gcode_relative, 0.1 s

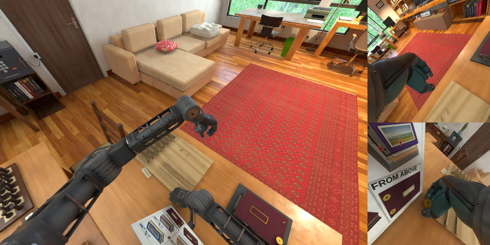R 377 112 16, 0 0 -100, 16 99 0, 35, tips 15 22 124, 24 71 125, 7 72 125, -10 40 66. L 646 72 280, -2 3 -100, -73 69 3, 20, tips 15 -29 125, 24 -64 126, 6 -65 125, -10 -41 66. Base. Camera 233 28 818, 62 24 -75, 36 -93 0

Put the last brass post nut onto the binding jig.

T1 G91 G1 X0.0 Y0.5 Z-0.5 A0.0 B0.0 C0.0 S35.1
